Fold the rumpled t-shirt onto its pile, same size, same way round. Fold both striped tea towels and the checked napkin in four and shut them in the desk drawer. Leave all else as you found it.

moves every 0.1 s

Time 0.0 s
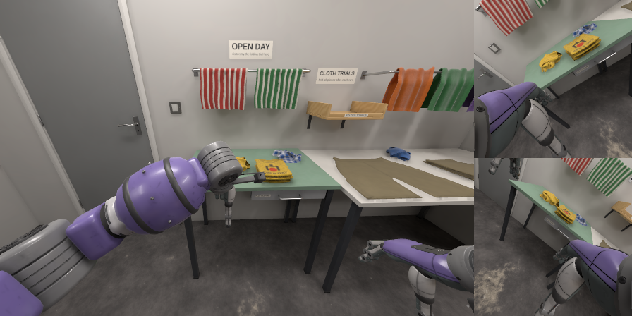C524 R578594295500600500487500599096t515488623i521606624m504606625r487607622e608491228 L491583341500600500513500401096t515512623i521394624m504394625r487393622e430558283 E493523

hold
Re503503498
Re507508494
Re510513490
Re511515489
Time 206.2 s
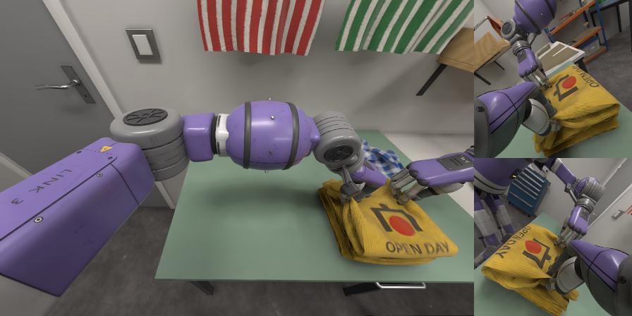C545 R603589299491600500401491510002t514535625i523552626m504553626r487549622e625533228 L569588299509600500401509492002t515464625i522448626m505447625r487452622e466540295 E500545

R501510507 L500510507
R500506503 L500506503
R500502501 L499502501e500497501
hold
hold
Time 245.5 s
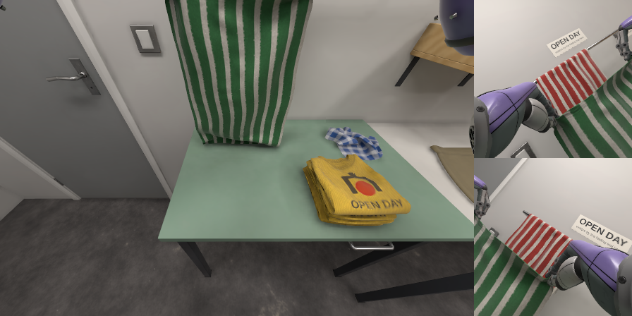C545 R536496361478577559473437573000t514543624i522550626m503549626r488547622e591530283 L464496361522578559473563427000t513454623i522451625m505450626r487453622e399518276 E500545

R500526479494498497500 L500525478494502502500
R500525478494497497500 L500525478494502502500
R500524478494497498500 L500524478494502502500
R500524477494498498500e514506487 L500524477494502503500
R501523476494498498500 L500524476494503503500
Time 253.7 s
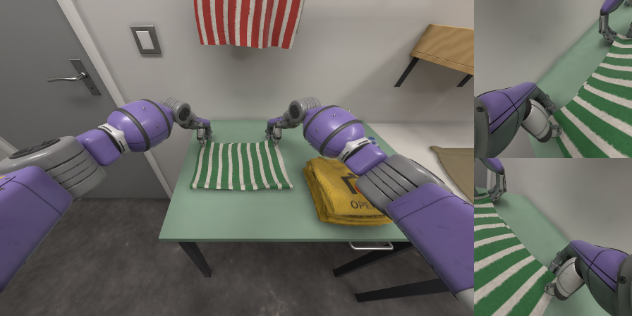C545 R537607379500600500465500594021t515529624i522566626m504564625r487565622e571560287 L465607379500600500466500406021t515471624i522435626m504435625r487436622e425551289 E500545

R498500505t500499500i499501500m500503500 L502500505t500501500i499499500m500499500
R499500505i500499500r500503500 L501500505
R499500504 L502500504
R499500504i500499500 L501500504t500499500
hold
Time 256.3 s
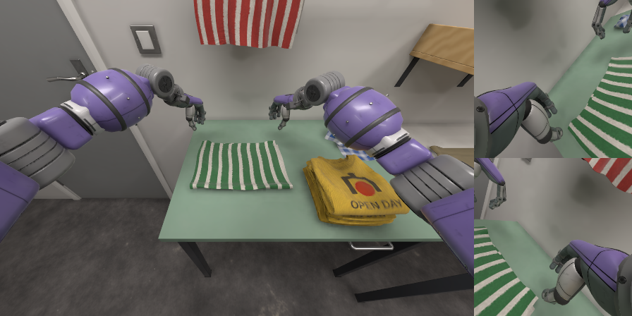C545 R536582378493598518464481591043t515518624i521576625m504576625r487576621e585557282 L461585378501600503458503409029t515475624i521431625m504431625r488431622e414542287 E500545

R503468478512496505500 L477479482503500498500
R503474482509496505500 L481482485503500499500
R502482488506497503500 L486488490502500499500
R501490494504499502500 L493494495
R500498498501500501500 L498498499
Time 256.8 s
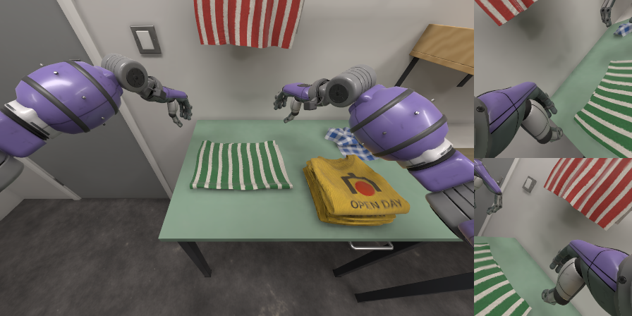C545 R537568369484593534461462584044t515517624i521576625m504576625r487577621e595558275 L451576370503600508458509410029t515475624i521431625m504431625r488431622e403540280 E500545

hold
hold
B499500499
B495500492
B488500479
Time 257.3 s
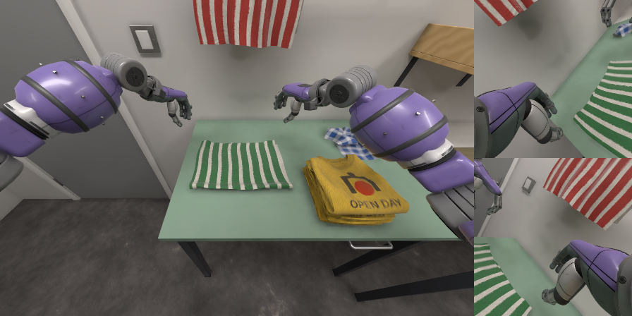C545 R537568369484593534461463584044t515517624i521576625m504576625r487577621e595558274 L451576370504600508458509409029t515475624i521431625m504431625r488431622e403540280 E500545

R501499499 B479501463
B471503449
L500499498 B464504437
B461504431
B459504426
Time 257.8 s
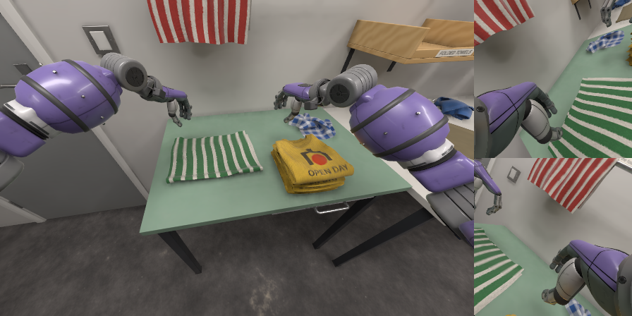C545 R537568369484593534461463584044t515517624i521576625m504576625r487577621e595558274 L451576370504600508458509409029t515475624i521431625m504431625r488431622e403540280 E500545

B459504427
B462504432
B465503438
B471503449
B479502463
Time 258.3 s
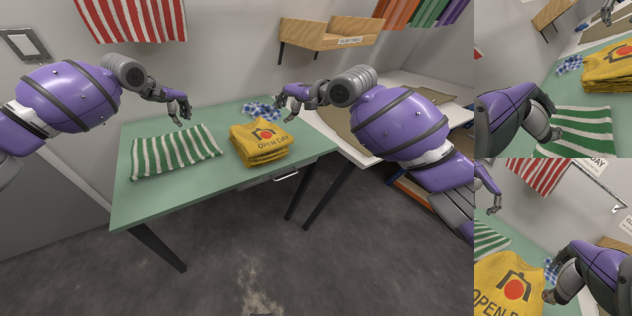C545 R537568369484593534461462584044t515517624i521576625m504576625r487577621e595558275 L451575370503600508458509409029t515475624i521431625m504431625r488431622e403540281 E500545

B488501478
hold
hold
hold
hold
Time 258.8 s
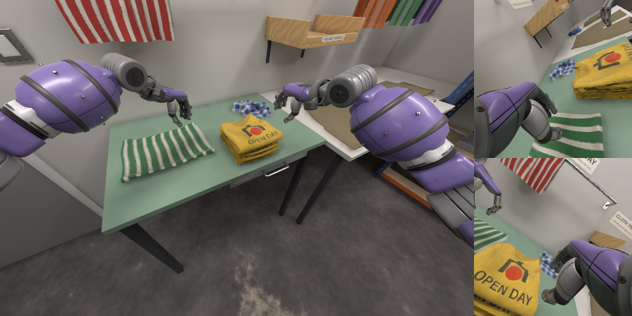C545 R537568369484593534461462584044t515517624i521576625m504576625r487577621e595558274 L451576370503600508458509409029t515475624i521431625m504431625r488431622e403540280 E500545

hold
hold
hold
R505502492502500501500
R511505483504499502500
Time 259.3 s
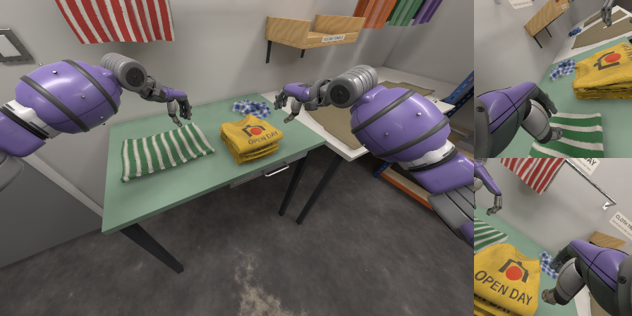C545 R537568369484593534461462584044t515517624i521576625m504576625r487577621e596558273 L451576370503600508458509409029t515475624i521431625m504431625r488431622e403540280 E500545

R518510473506498503500
R522515466507498504500
R523520464508498504500
R522523465509498505500
R519527468510498505500
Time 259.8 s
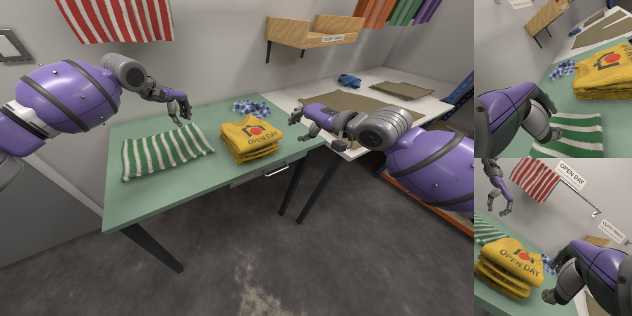C545 R548576352476585547462448576044t515517624i521576625m504576625r487577621e611562251 L451575370504600508458509410029t515475624i521431625m504431625r488431622e403540280 E500545

R517532470511499506500
R514537473511499506500
R511540476511499506500
R509543479511500506500
R506544482511500506500
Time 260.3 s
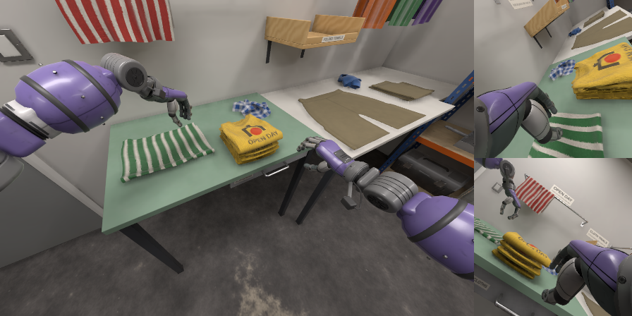C545 R555595339467571563467429563044t515517624i521576625m504576625r487577621e613570228 L451576370504600508458509410029t515475624i521431625m504431625r488431622e403540280 E500545

R503546488512500506500
R500547494513500507500
R495547502513501507500
R492544508513501507500
R491534510511500506500
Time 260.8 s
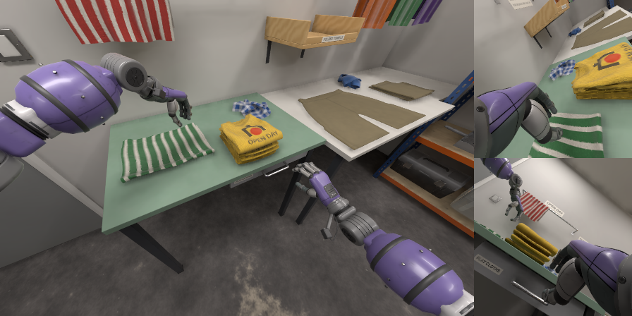C545 R554618337460550577477413544044t515517624i521576625m504576625r487577621e600588226 L451575370503600508458509409029t515475624i521431625m504431625r488431622e403540280 E500545

R492524509508500504500
R495512506504500502500
hold
hold
hold
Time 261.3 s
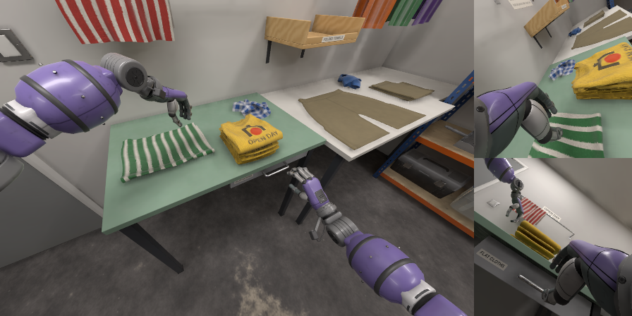C545 R552624340458542580481409537044t515517624i521576625m504576625r487577621e593592231 L451575370503600508458509409029t515475624i521431625m504431625r488431622e403540280 E500545

R497502501501501500500t500506500i500495500m500495500r500495500
R493505503502503500500
R489507505503505501500i500495500m500495500
R487509507504507502500t500503500m500499500r500497500
R486510509505508502500t501512498i500493499m500497499
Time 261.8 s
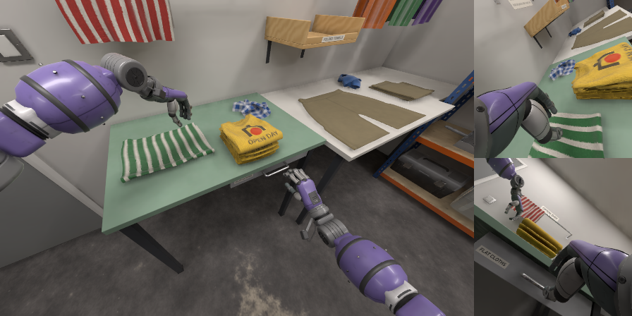C545 R548627342463538585484407535033t515523624i521571625m504571625r487571621e586597231 L451576370503600508458509409029t515475624i521431625m504431625r488431622e403540280 E500545

R486509510505508502500t500501500i500498500m500499500r500499500
R487508512504507502500t500507499i500495499m500496500
R488507514503505501500t499494501i500503500m500500501
R491505515502503501500
R492505516m500502500
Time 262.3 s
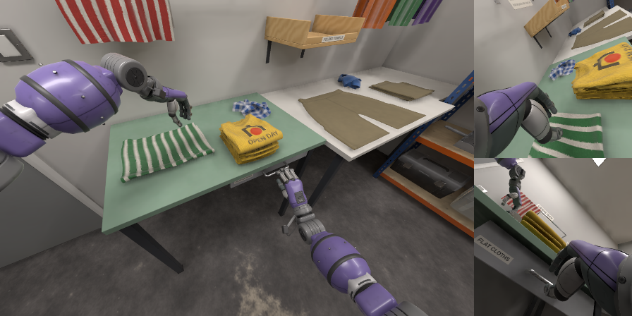C545 R542630348471531590490405530026t515527624i521568625m504569625r487570621e572602238 L451575370503600508458509409029t515475624i521431625m504431625r488431622e403540280 E500545

R494505517
R495504517
R496502514
R498501510
R499501505
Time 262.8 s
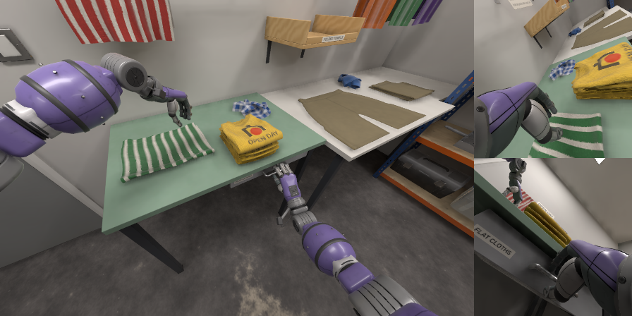C545 R540632356471531591491405529031t515524624i521570625m504570625r487570621e567600247 L451575370503600508458509409029t515475624i521431625m504431625r488431622e403540280 E500545

hold
hold
Rt500503500i500499500m500497500r500498500
Rt500505500i500496500m500495500r500496500
Rr500496500
Rt500505500i500496500m500495500r500496500
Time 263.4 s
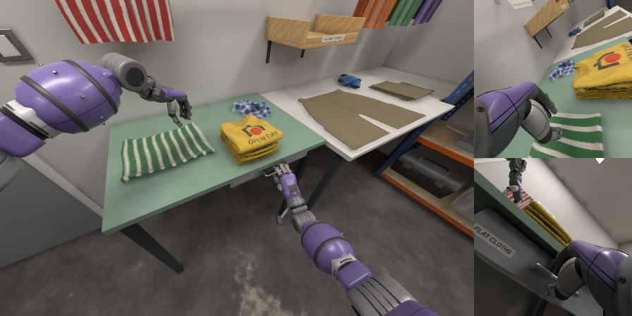C545 R539632357471531591491405529023t515528624i521567625m504565625r487567621e567600248 L451576370503600508458509409029t515475624i521431625m504431625r488431622e403540280 E500545

Rt500504500i500496500m500495500r500496500
Rt500504500i500496500m500495500r500496500
Rt500504500i500496500m500495500r500496500
Rt500504500i500496500m500495500r500496500
Rt500504500i500496500m500495500r500496500
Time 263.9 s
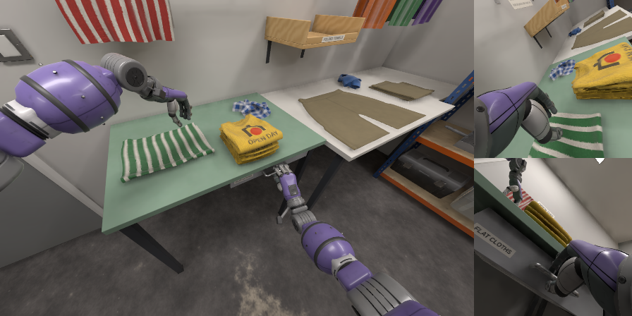C545 R539632357471531591491405529010t515534624i521561625m504557625r487561621e567600248 L451576370503600508458509409029t515475624i521431625m504431625r488431622e403540280 E500545

Rt500504500i500496500m500495500r500496500
Rt500504500i500496500m500495500r500495500
Rt500504500i500496500m500495500r500495500
Rt500504500i500496500r500501500
Rt500499500i500496500
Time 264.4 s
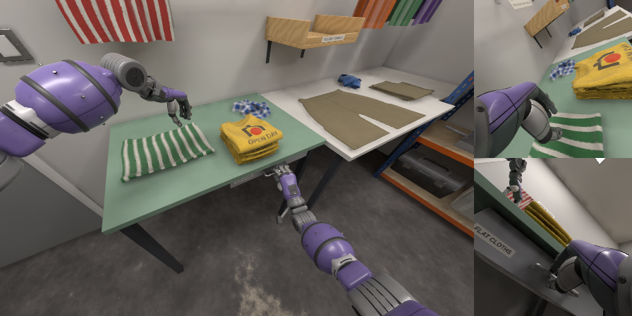C545 R539632357471531591491405529000t515538625i521555625m504552626r487558622e567600248 L451576370503600508458509409029t515475624i521431625m504431625r488431622e403540280 E500545

Ri500495500m500499499
Rt501507498i500497499m500497499r500498499
Rt502521492i499491495m501493496r500497499
Rt504532485i499486492m501489495r501496498
Rt504533483i499484492m501489494r501495498
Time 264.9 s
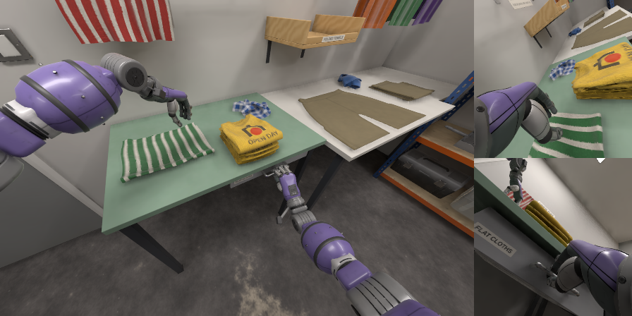C545 R539633357471531590491405530000t515542623i521550624m504549625r487558621e567600248 L451576370503600508458509409029t515475624i521431625m504431625r488431622e403540280 E500545

Rt504531484r501494498
Rt505529485
Rm502490494
Rt506530484
hold
R503498496m498491495
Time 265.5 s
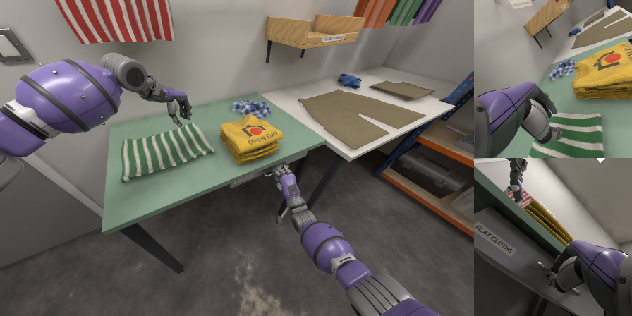C545 R539633357471531590490405530000t515542623i520550624m508549625r488558621e567600248 L451576370503600508458509409029t515475624i521431625m504431625r488431622e403540280 E500545

R505499492t504530484
R508500486
R510500481m499490494r501493497
R512500478i500484492
R512499478
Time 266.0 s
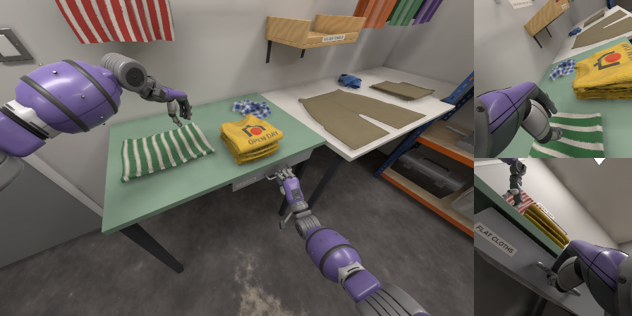C545 R542633351471531590490405529000t514543623i520551624m502549625r488558622e570601242 L451576370504600508458509409029t515475624i521431625m504431625r488431622e403540280 E500545

R512499480t506529485m503489494
R512499481r500494498
R512499480
R512499480m503489493
R513499480
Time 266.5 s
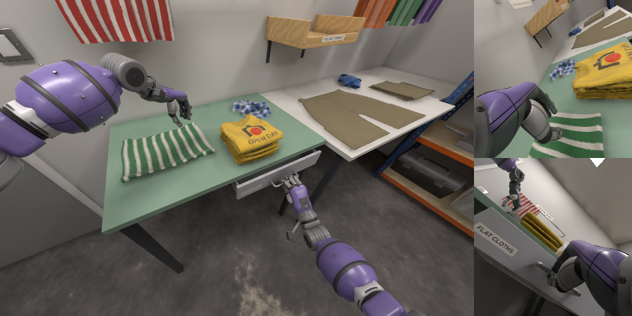C545 R546633343470531590490405530000t513543623i519551624m502548625r487558622e576602233 L451576370504600508458509409029t515475624i521431625m504431625r488431622e403540280 E500545

R512499480r501493497
R512499480m501489494
R512499480m500491494
R512499480m501490494
R512499480
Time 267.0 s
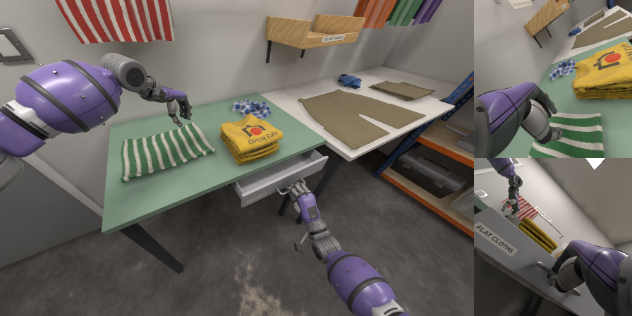C545 R551633334471531590490405530000t514543623i519551624m505548625r487558622e580601225 L451576370504600508458509409029t515475624i521431625m504431625r488431622e403540280 E500545

R512499480
R512499480
R512499480
R512499480
R512499480
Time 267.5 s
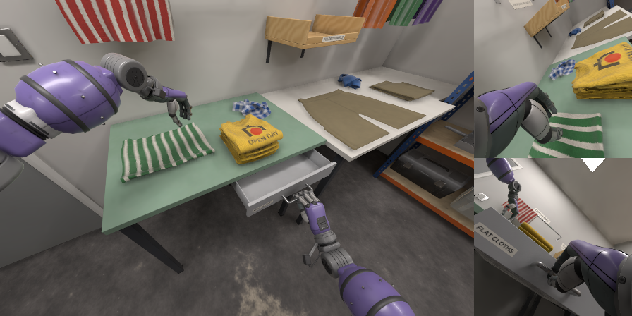C545 R555633326470531590490405530000t513543623i519551624m502548625r487557622e584599217 L451576370504600508458509409029t515475624i521431625m504431625r488431622e403540280 E500545

R512499480
R512499480
R512499481t507528486
R511499484
R509499488
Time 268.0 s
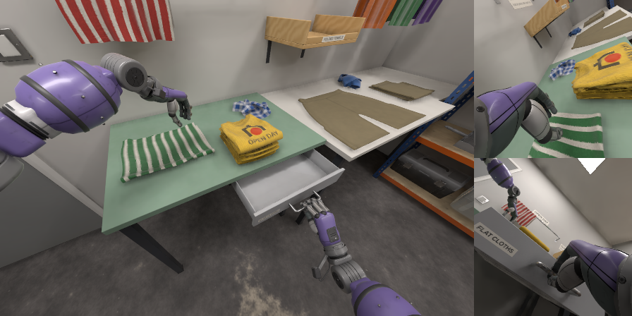C545 R560633317470531590490405529000t513543623i519551624m502548625r487557622e587597211 L451576370504600508458509409029t515475624i521431625m504431625r488431622e403540280 E500545

R506499492m503490494
hold
hold
R506499491m503489493
R509500486
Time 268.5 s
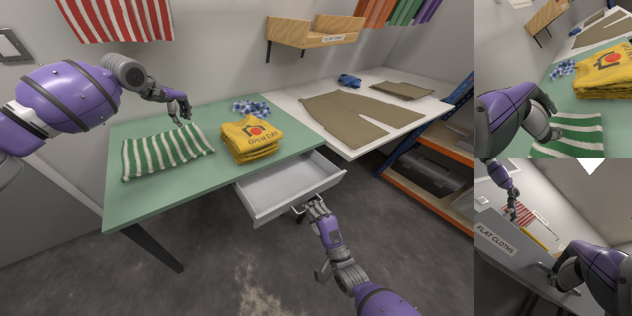C545 R561633315470531590490405529000t513543623i519551624m502548625r487557622e588596209 L451576370504600508458509409029t515475624i521431625m504431625r488431622e403540280 E500545

R511500482t506528486
R511500482t505531483m501490494r501494498
R510500482
R510500482
R510500482m500491494
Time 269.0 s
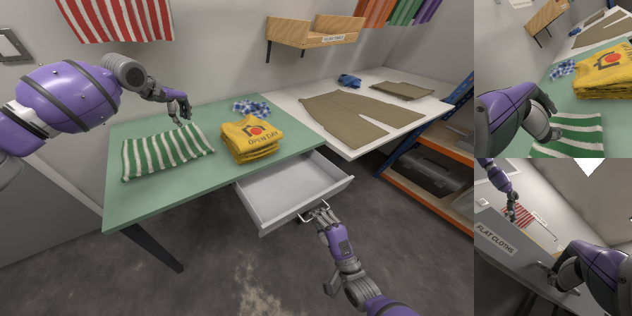C545 R565633307471531590490405529000t514544623i519551624m505549625r487558622e590594204 L451576370504600508458509409029t515475624i521431625m504431625r488431622e403540280 E500545

R510500482t505530484
R507499488e506494493
Rm503490495
hold
hold
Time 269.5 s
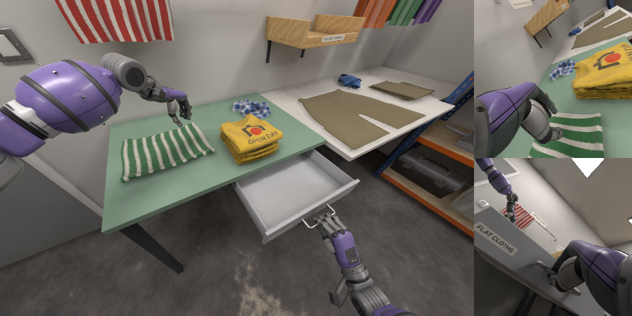C545 R567633303471531590490405530000t515544623i519551624m507549625r487558622e592592201 L451575370503600508458509409029t515475624i521431625m504431625r488431622e403540280 E500545

R504499493
R507499488
R508499485
R508499485
R506499489
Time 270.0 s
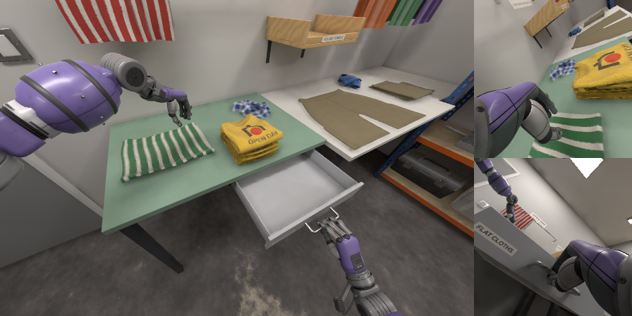C545 R569633299471531590490405530000t515544623i519551624m507549626r487558622e593590199 L451575370504600508458509409029t515475624i521431625m504431625r488431622e403540280 E500545

hold
hold
R504499492
R507499487
R508499484
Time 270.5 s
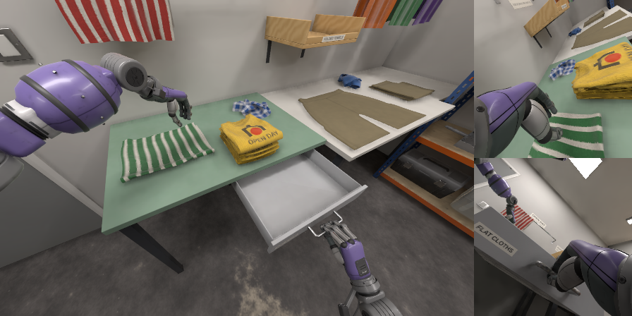C545 R571633296471531590490405530000t515544623i519551624m507549626r487558622e594589197 L451576370504600508458509409029t515475624i521431625m504431625r488431622e403540280 E500545

R508499485
hold
R503499494
hold
hold
R504499492
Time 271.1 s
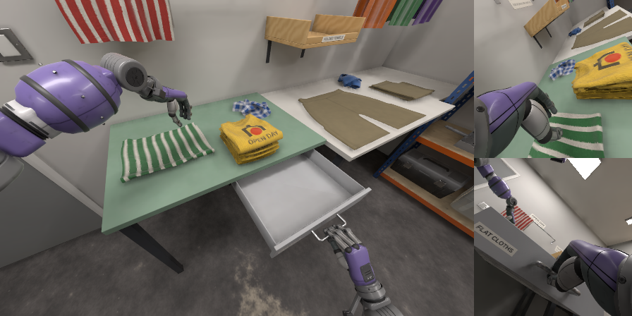C545 R572633293471531590490405530000t515544623i519551624m507549626r487558622e595588196 L451576370504600508458509409029t515475624i521431625m504431625r488431622e403540280 E500545

R506499488
R508499486
R507499486
R505499490
hold
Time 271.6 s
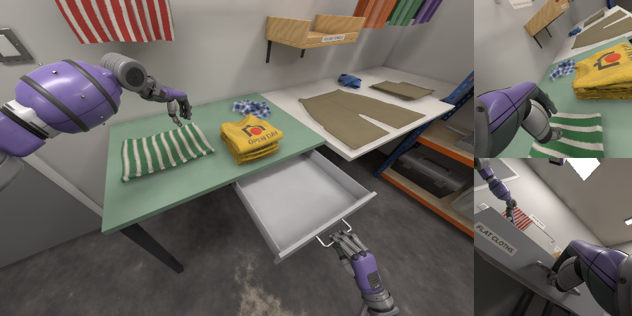C545 R574633289471531590490405530000t515544623i519551624m507549626r487558622e596586193 L451576370504600508458509409029t515475624i521431625m504431625r488431622e403540280 E500545

hold
R504499492
R507499488
R508499485
R507499486
R506499490
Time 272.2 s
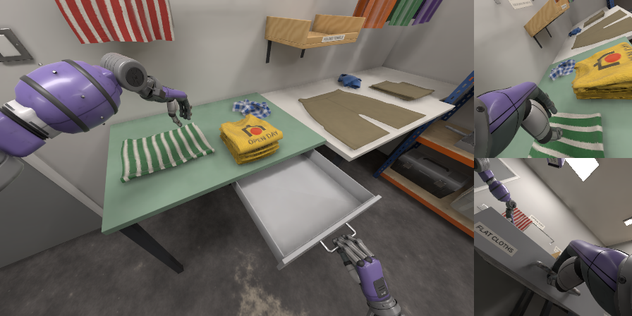C545 R576633285471531590490405530000t515544623i519551624m507549626r487558622e596584192 L451576370504600508458509409029t515475624i521431625m504431625r488431622e403540280 E500545

hold
R502499496
hold
R502499496
R504499492
R506499488
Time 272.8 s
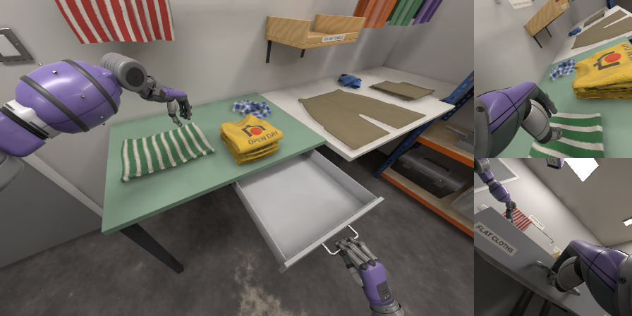C545 R577633284471531590490405530000t515544623i519551624m507549626r487558622e597584191 L451576370504600508458509409029t515475624i521431625m504431625r488431622e403540280 E500545

R508499486
R508499485
R508499484
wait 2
R505499489
R503499493
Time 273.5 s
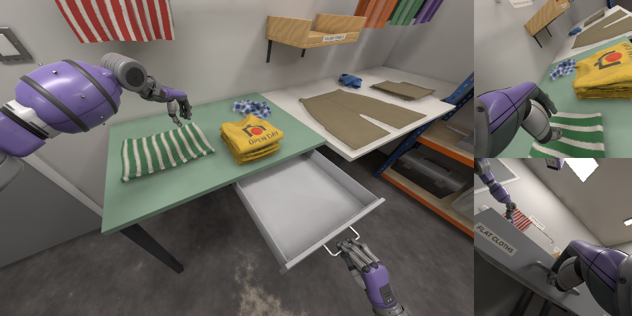C545 R578633283470531590490405530000t515544623i519552625m508550626r487559623e597583190 L451576370504600508458508409029t515475624i521431625m504431625r488431622e403540279 E500545

R502498496
R501498499
R501498499
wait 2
Rt502516493i500492496m498494496r500497499
Rt500501500i500501500m500499500r500501500
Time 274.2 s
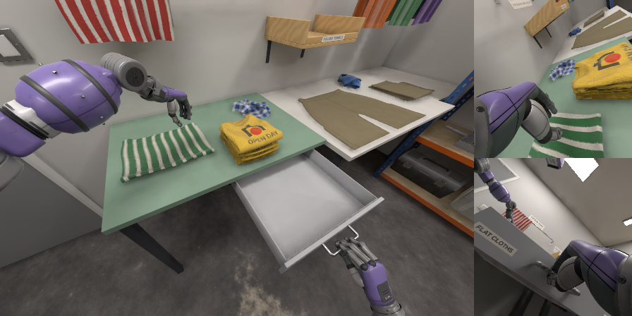C545 R577633284471531590490405530000t515543623i519551624m507549626r487558622e597584191 L451575370503600508458509409029t515475624i521431625m504431625r488431622e403540280 E500545

Rt500499500m501501500
Rt500499500i500501500m501502500r500502500
Rt500499499i500502500m501502499r500502500
R500500499t500499499i499503500m501503500r500503500
Rt500491500i500510501m501512501r500507499
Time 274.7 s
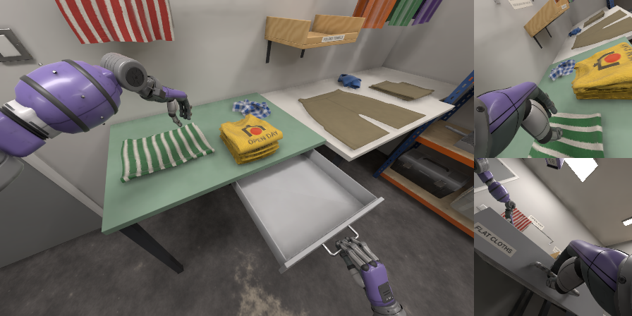C545 R577632284471531591491405529000t515540623i520553624m508553626r487561623e597584191 L451575370503600508458509409029t515475624i521431625m504431625r488431622e403540280 E500545

Rt500482501i500516501m499511500r501509499
Rt500482501i501517501m498516500r501509499
Rt500489500i501511500r500507500
Rt500496500m499507499
Rm498503499
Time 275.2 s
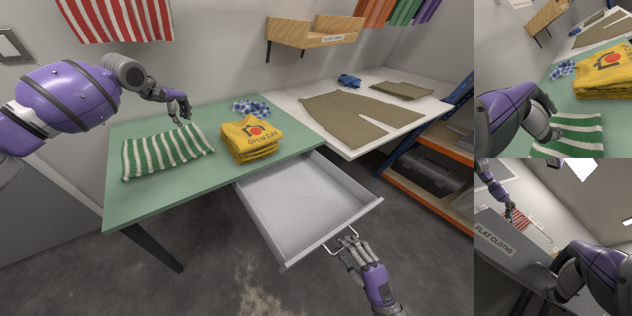C545 R577632284471531591491405529034t515522624i521571625m506571626r487572622e597584191 L451575370503600508458509409029t515475624i521431625m504431625r488431622e403540280 E500545

hold
hold
hold
hold
R503497492 L500502497500502500500t500506500i500494500m500494500r500494500
R507493484 L500503494499505500500t500507500i500492500m500492500r500492500
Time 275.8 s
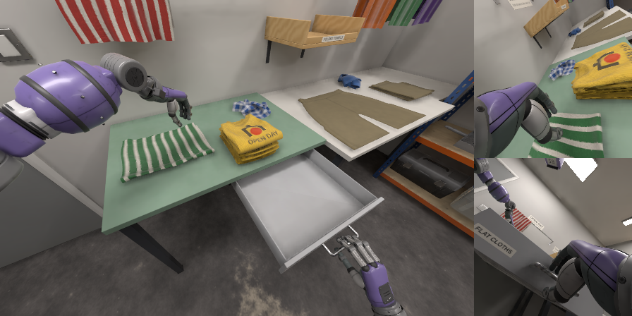C545 R578632282471531591491405530035t515521624i521572625m504572625r487573622e597583190 L451576370504600508457509410031t515476624i521430625m504430625r488430622e403540280 E500545

R508482483498500499500 L500505490499508501500
R506470487495499498500 L500505489499509501500m500497500
R503460495494499498500e526455486 L500505491499508501500
R500455502493498497500e526452491 L500504494499506501500t500501500
R496457510492498497500 L500504494499505500500
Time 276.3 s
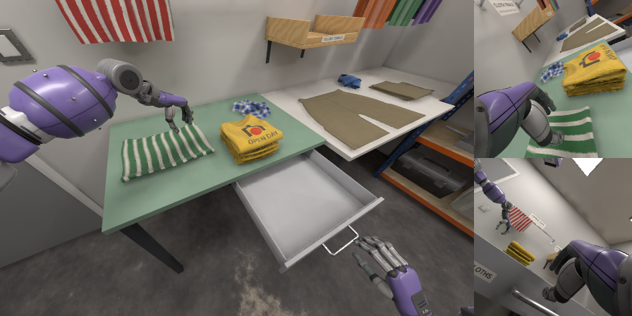C545 R580616278471540587487408538035t515521624i521572625m504572625r487573622e608564182 L451578365503600506445506416043t515482624i521424625m504424625r488423622e401541278 E500545

R494463513492498497500 L500503494499505500500
R496477509495498499500
R499492503 L501500499500502500500
hold
L500500500500500500500
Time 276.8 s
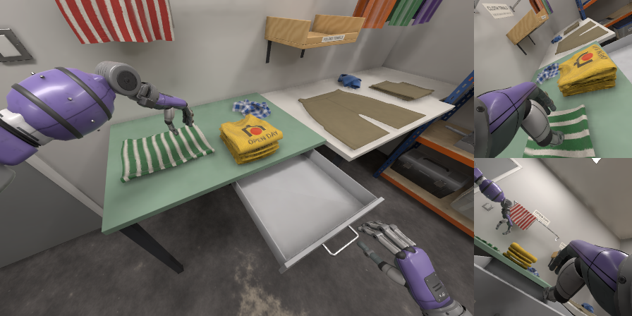C545 R579606281470548582484412545035t515521624i521572625m504572625r487573622e612553182 L451579363503600505441506420044t515482624i521424625m504424625r488423622e400542277 E500545

R498500503t500497500i500503500m500503500r500503500
R492497517499499499500t500496500i500504500m500504500r500504500 L500501498500501500500
R485495532498498499500 L500502496499503501500
R480495539497498499500 L500503496499504501500
R479495541497498499500 L500503497500504500500
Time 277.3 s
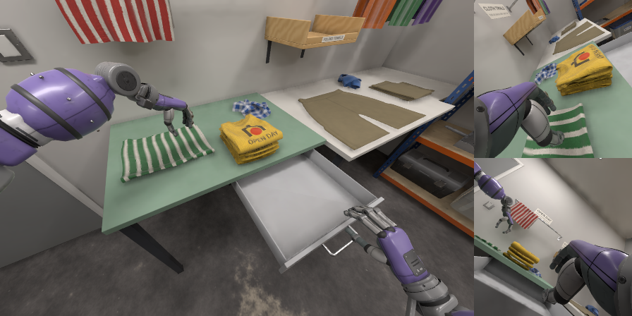C545 R574605290469549581482413546043t515518624i521576625m504576625r487577622e613559187 L451579362502600504439505421044t515482624i521424625m504424625r488423622e400542277 E500545

R479495540 L500502497500503500500
R478496540498498499500 L500502496499503500500
R477496539496498498500 L500502496499503500500
R477495539495498498500 L500502496500503500500
R476494539495497498500 L500502496500503500500
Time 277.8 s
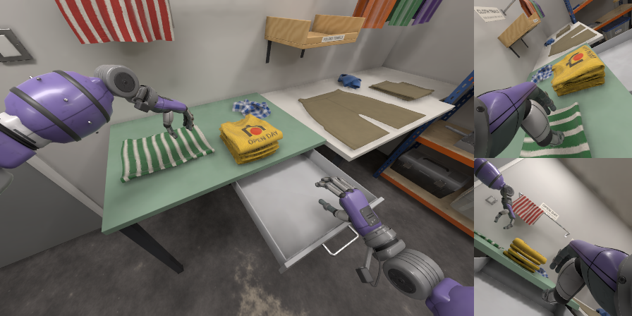C545 R562603311467555577479416550043t515518624i521576625m504576625r487577622e610573200 L451581360502600503434504425044t515482624i521424625m504424625r488423622e399543276 E500545

R476495539495497498500 L500502496500503501500
R476495540494497497500 L500502497499504501500
R476494539493496497500 L500502496499504500500
R478493534492495496500 L500502496499504500500
R479491528491493495500 L500502495500504500500
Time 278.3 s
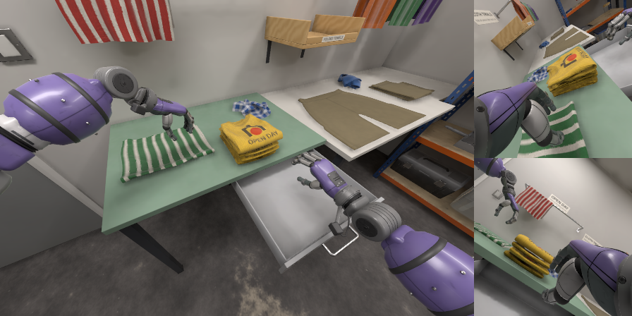C545 R550600331465564569471423557043t515518624i521576625m504576625r487577622e605583220 L451582358502600503430503429044t515482624i521424625m504424625r488423622e399543276 E500545

R478489518491491493500e505489539 L500502496500503500500
R475488508491489492500e507485534 L500502497500503500500
R470489499490488492500e503488530 L500502497499503500500
R466488494490488492500 L500502497
R461487490490488492500 L500502497500502501500
